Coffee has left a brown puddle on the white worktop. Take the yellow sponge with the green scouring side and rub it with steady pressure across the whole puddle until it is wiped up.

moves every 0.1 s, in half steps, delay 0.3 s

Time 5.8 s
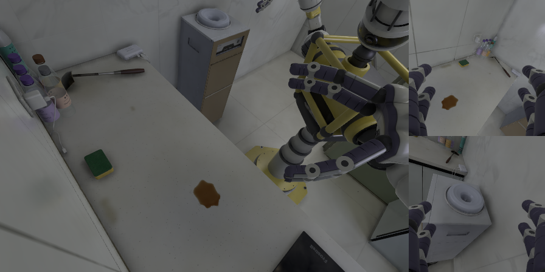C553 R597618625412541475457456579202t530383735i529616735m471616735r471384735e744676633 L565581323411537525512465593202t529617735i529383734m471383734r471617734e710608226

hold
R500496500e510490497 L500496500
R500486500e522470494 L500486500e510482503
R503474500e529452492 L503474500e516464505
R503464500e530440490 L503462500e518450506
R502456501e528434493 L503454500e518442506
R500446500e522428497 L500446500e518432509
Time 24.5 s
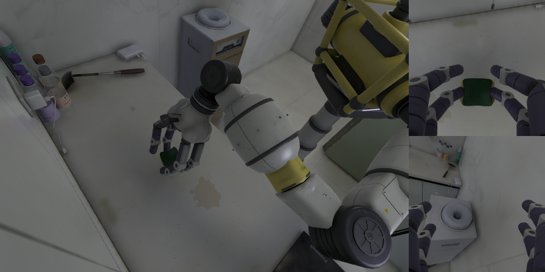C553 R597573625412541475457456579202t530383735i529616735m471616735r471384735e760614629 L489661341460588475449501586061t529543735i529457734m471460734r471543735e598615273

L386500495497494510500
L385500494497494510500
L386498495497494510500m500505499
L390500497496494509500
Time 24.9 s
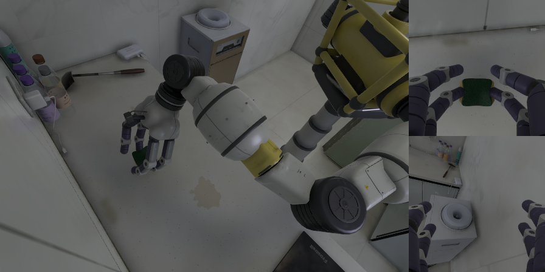C553 R597573625412541475457456579202t530383735i529616735m471616735r471384735e760614629 L465661340461588472443501582061t529543735i529457734m471458734r471543734e588612288

L397504498496496509500
L410512497497496510500
L425522497496498512500
L451544498m500505500
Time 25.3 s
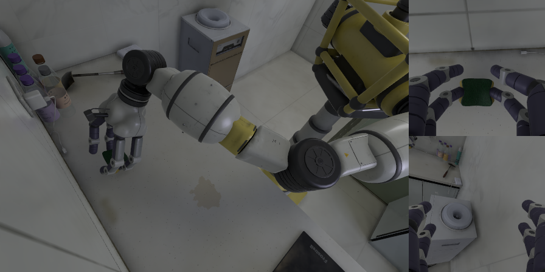C553 R597573625412541475457456579202t530383735i529616735m471616735r471384735e760614629 L441661339463587469439501579061t529543735i529457734m471458734r471543734e578606310

L477560500
L491556496
L495536496r500493499
hold
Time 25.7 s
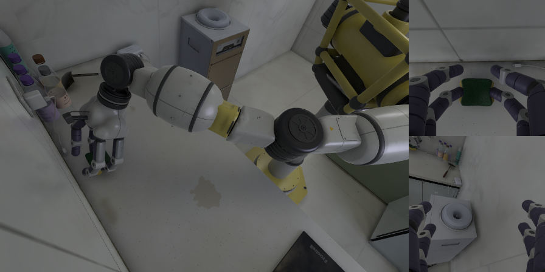C553 R597573625412541475457456579202t530383735i529616735m471616735r471384735e760614629 L429668338461586468437501578061t529543735i529457734m471457735r471543734e574603330

Lm500507499
Lm500508498
hold
hold
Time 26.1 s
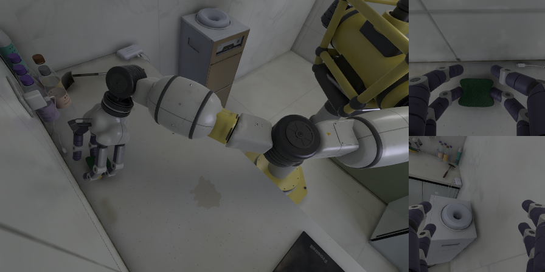C553 R597573625412540475457456579202t530383735i529616735m471616735r471384735e760614629 L428673338459585467437500578061t529543735i529457734m471456735r471543735e574608328

Lt500509500i500491500m500498499r500502499
Lt500521500i500479500m500483499r500517500
Lt500531500i500468500m500467499r500534499
Lt500528500i500471500m500463498r500539498
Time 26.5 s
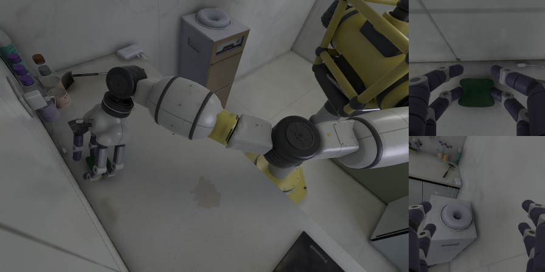C553 R597573625412540475457456579202t530383735i529616735m471616735r471384735e760614629 L428674338459585467438500578061t529543735i529457734m471456735r471543735e574608328

Lm500474499r500526499
Lm500492500r500508500
Lm500503501r500497501
hold
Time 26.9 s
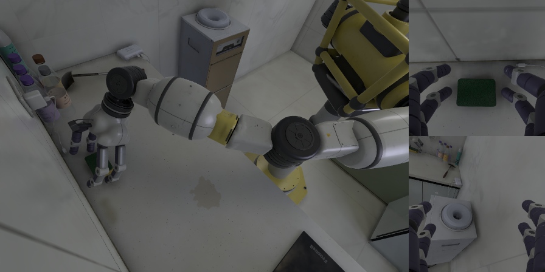C553 R597573625412541475457456579202t530383735i529616735m471616735r471384735e760614629 L428674338459585467438500578127t529577735i529424735m471420734r471580734e574608328

L502492501
L503474502
L508448506r500499500
L516424515
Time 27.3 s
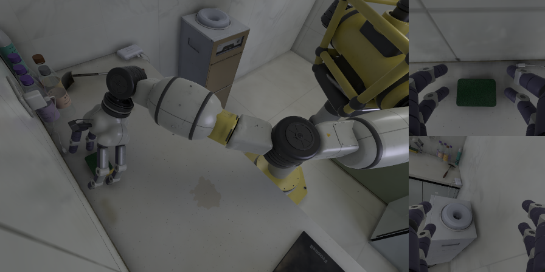C553 R597573625412541475457456579202t530383735i529616735m471616735r471384735e760614629 L428674338459585467438500578135t529580735i529420735m471419734r471581735e574608328

L527410520e500470483
L535408526e503470480
L537424530
L531442526
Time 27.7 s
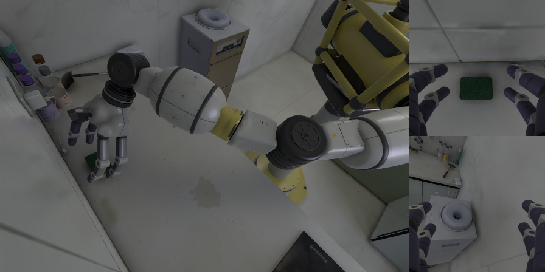C553 R597573625412540475457456579202t530383735i529616735m471616735r471384735e760614629 L430662340458584467438499578135t529580735i529420735m471419735r471581735e574604325

L521462518
L510484507
hold
hold
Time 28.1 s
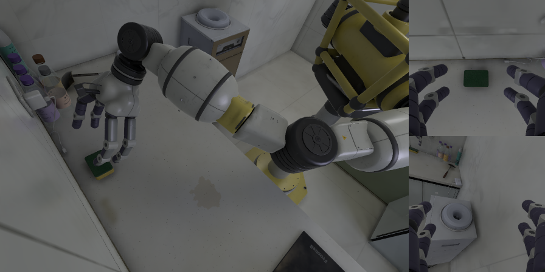C553 R597573625412540475457456579202t530383735i529616735m471616735r471384735e760614629 L437646346457584467438499578135t529580735i529420735m471419735r471581735e575599319

hold
hold
hold
L500500500
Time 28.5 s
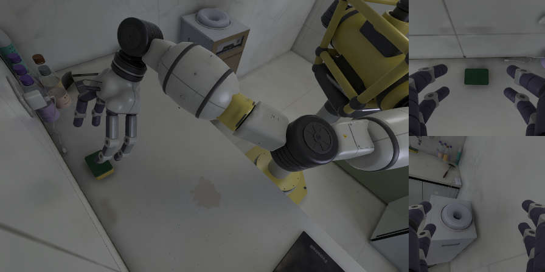C553 R597573625412541475457456579202t530383735i529616735m471616735r471384735e760614629 L438645346459585467438500578135t529580735i529420735m471419735r471581735e575598320

hold
hold
hold
hold
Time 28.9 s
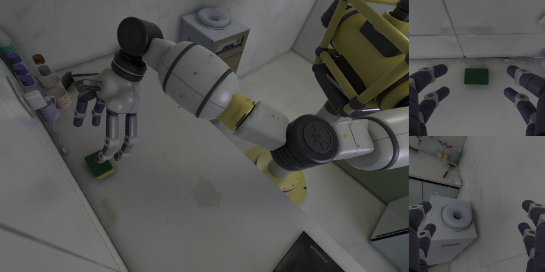C553 R597573625412541475457456579202t530383735i529616735m471616735r471384735e760614629 L438645346459585467438500578135t529580735i529420735m471419735r471581735e575598320

hold
hold
hold
hold
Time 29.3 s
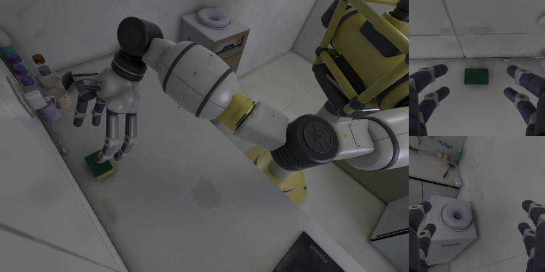C553 R597573625412541475457456579202t530383735i529616735m471616735r471384735e760614629 L438645346459585467438500578135t529580735i529420735m471419735r471581735e575598320

hold
hold
hold
hold
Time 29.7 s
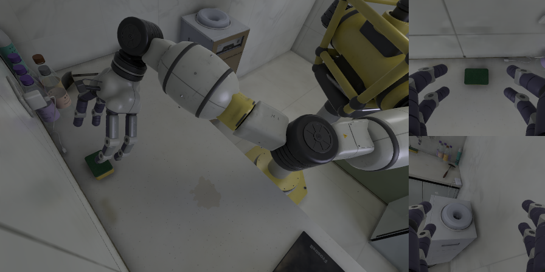C553 R597573625412541475457456579202t530383735i529616735m471616735r471384735e760614629 L438645346459585467438500578135t529580735i529420735m471419735r471581735e575598320

done
